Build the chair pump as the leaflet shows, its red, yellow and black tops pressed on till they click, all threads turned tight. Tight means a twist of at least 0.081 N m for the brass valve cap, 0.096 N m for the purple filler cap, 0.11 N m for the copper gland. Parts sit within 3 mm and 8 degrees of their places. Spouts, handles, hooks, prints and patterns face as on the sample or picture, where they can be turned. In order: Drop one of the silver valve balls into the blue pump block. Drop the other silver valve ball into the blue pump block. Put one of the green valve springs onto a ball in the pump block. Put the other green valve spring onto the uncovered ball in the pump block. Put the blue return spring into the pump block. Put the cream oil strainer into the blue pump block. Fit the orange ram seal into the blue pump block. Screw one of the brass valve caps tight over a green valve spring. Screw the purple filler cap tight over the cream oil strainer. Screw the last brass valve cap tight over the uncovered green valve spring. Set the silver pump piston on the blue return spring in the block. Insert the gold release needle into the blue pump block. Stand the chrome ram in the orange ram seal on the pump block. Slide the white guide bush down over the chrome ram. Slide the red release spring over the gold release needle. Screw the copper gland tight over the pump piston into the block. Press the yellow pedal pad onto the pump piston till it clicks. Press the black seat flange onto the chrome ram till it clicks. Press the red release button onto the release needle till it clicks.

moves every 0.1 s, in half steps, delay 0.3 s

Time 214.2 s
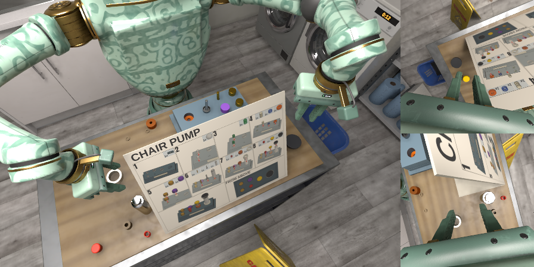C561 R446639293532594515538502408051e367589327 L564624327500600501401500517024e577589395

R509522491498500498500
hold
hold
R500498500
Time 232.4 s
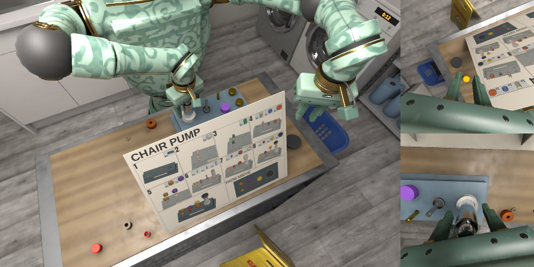C561 R485658361500600501422500437061e431566329 L564624327500600501401500517024e577589395

R500438502
R498422498
R497404493500500500472
R496396485500504500500
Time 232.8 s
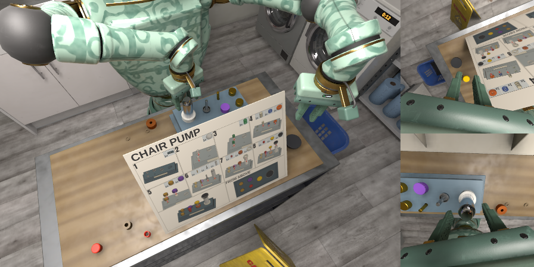C561 R485646361500600501422500437061e427559331 L564624327500600501401500517024e577589395

R494396475500508502500
R489404458500516502500
R483418439500526500500
R478440420500532500500
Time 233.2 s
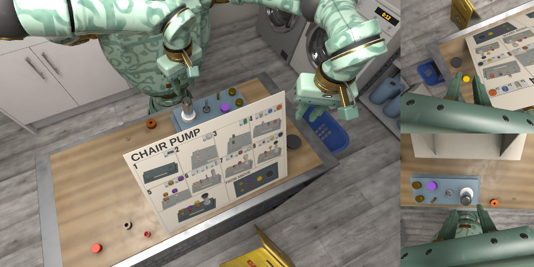C561 R485626359500600500422501438033e419549336 L564624327500600501401500517024e577589395

R475462405500532502500
R476478399500534502500
R476484397498536500500
R474490399498536500500
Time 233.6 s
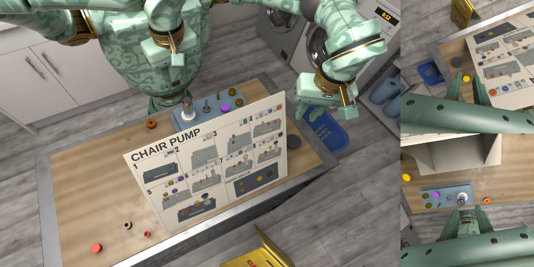C561 R481607343500600501411501455033e408544339 L564624327500600501401500517024e577589395

R473494401498538502500e491524480
R473500403498538502500e495536471
R473504405498538500500e494536473
R470506408498538500500e498536473
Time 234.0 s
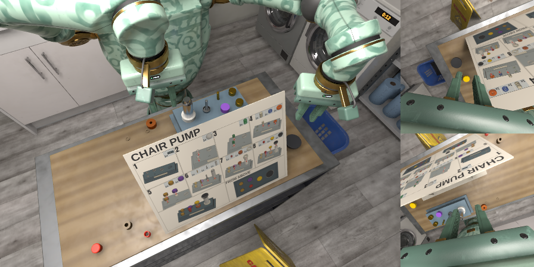C561 R476604323501600501403501477033e405546337 L564624327500600501401500517024e577589395

R468506410498540502500e502534476
R467506412498538500500e508532477
R469510414498536500500e510540475
R471524416500538502500e516546476
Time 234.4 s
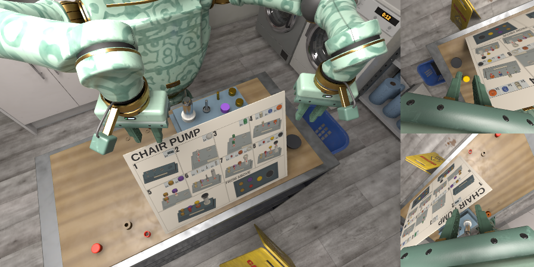C561 R470604302501600501400501506033e403554331 L564624327500600501401500517024e577589395

R472542423500538502500e516552474
R476562433498538502500e508554477
R480578446498538500500
R487590457498538500500
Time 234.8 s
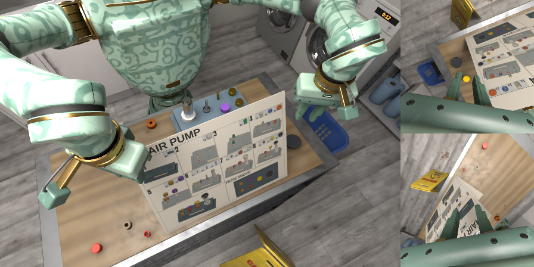C561 R463606283501600501406500535033e406562326 L564624327500600501401500517024e577589395

R489596468498538500500
R492602476498538500500
R493608483498536502500
R496608487498534502500
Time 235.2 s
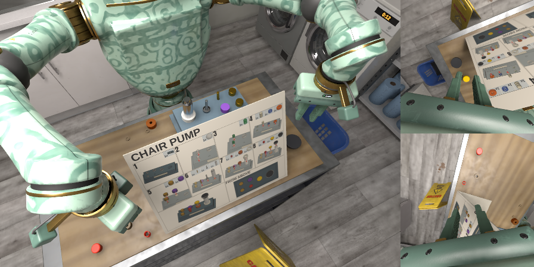C561 R459622270501600501420500560033e407573321 L564624327500600501401500517024e577589395

R497610491498532500500
R499606494498530498500
R499600496498526500500
R498576498498518500500
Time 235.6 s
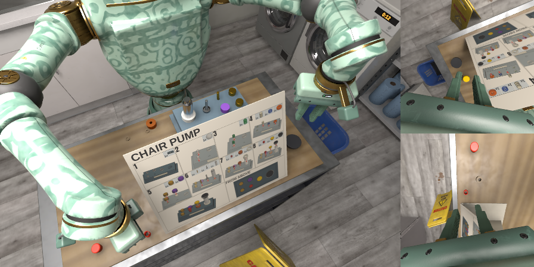C561 R457646265500600501440499580033e408584318 L564624327500600501401500517024e577589395

R500552502500510500500e508522501
R500526502
hold
hold
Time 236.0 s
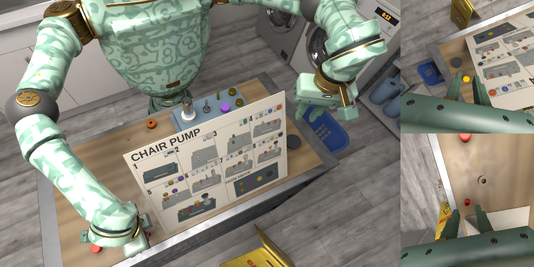C561 R457667264501600500457500590033e409595317 L564624327500600501401500517024e577589395

hold
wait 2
R500514500
R498530500
R498532502
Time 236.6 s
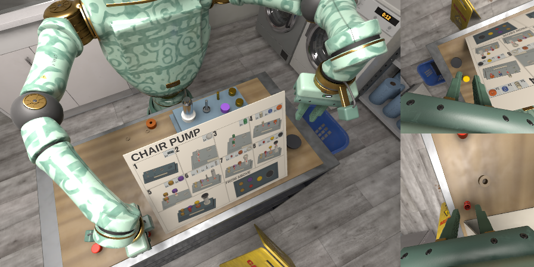C561 R457671264500600501459500591033e410597317 L564624327500600501401500517024e577589395

R500524502
R500512502
hold
hold
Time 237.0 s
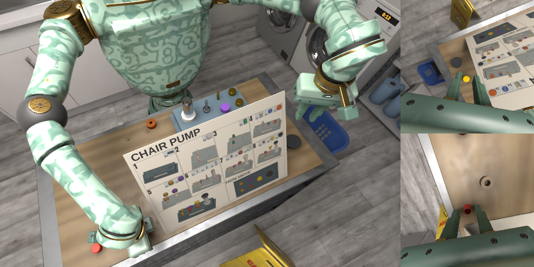C561 R456676264500600501459500591033e411600317 L564624327500600501401500517024e577589395

R500498500500500500480
hold
hold
R500500502
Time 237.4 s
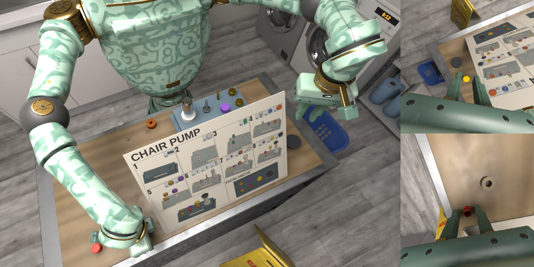C561 R456677264500600501459500591033e412601317 L564624327500600501401500517024e577589395

hold
hold
R500476502
R500448502
R502422502
